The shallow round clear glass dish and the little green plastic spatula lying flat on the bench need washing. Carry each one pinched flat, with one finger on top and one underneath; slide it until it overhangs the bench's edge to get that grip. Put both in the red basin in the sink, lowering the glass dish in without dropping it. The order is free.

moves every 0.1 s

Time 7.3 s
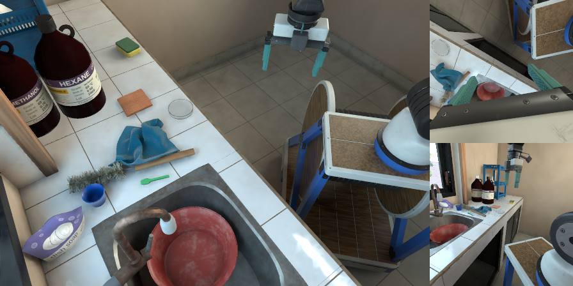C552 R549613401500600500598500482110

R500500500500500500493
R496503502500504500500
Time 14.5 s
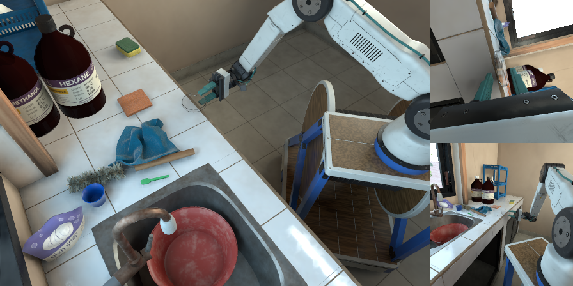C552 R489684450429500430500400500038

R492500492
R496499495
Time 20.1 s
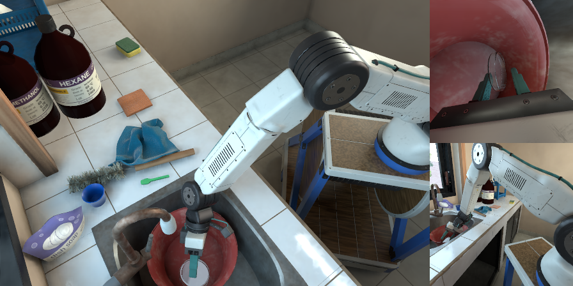C552 R489716310492577437490436424042

R500502501502500500500
R500504501504500500500
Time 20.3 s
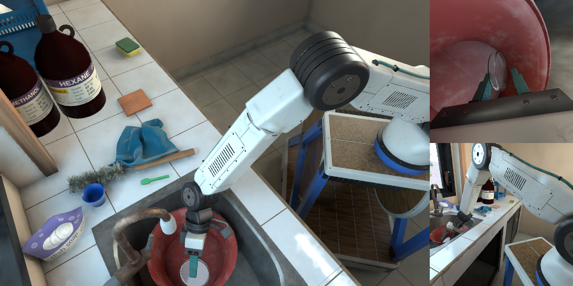C552 R489717310492578438490438422042

R501505501505500499500
R501505502506500499500
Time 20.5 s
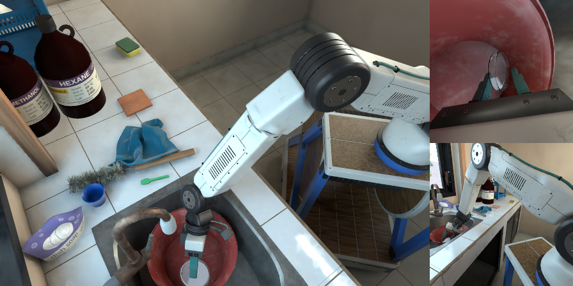C552 R489718310493581441489441420042

R500506503506500499500
R500506503506500499500
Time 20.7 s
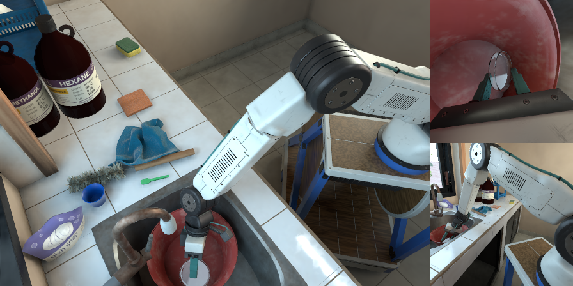C552 R489719311493583445489445417042

R500506503506500499500
R501506503505500500500
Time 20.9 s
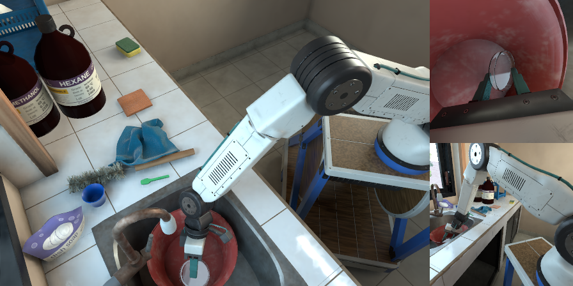C552 R489721312494586449489448415042

R501507503505500500500
R501506503505500499500
